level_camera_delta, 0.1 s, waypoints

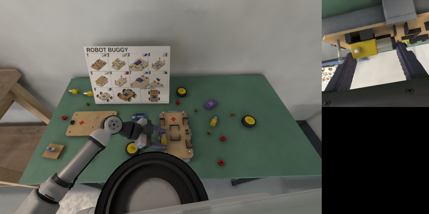R 10 558 234, 82 57 2, -3 1 100, 62. Base. Head -7 54. Camera 634, 0 81 58, 100 0 0

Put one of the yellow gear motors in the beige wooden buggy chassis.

R499502500500500496498 B500500500 E501499
